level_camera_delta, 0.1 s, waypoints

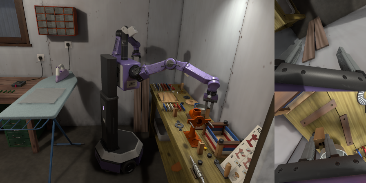R 555 618 1213, 0 100 0, -95 0 33, 26. L 4 517 2247, 0 100 0, -84 0 54, 94. Base. Camera 760, 1 38 93, 100 -4 0

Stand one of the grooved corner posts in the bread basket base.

R490441527500491500474 L500501500 B500500500
